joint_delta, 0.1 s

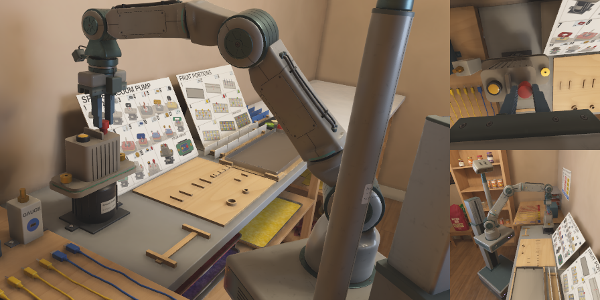R joints -53 35 -16 65 10 81 4, 493 413 250, 0 1 -100, 56 -83 0, 26. Torso joints 448. Base. Camera -482 594 563, 82 -44 -35, -44 -89 9

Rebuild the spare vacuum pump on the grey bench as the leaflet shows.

R469506445501531502781474 B500500500
